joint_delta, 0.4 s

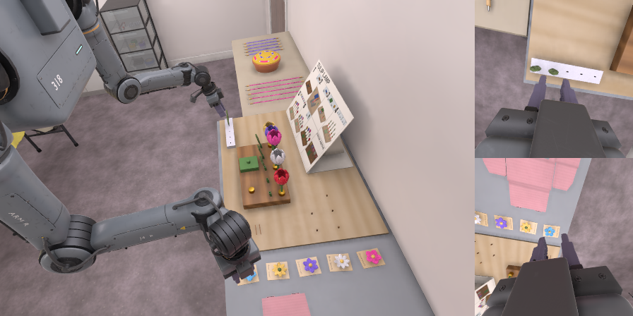R joints -6 4 -10 98 66 -93 13, 360 -280 211, 0 -1 -100, -93 -37 0, 29. L joints -6 9 45 73 -40 -57 -7, 331 528 120, 26 0 -97, 0 -100 0, 30. Torso joints 717. Base. Camera 419 -565 928, -4 69 -72, 99 -9 -13

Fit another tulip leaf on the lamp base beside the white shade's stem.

L510514478457531526485500 B500500500
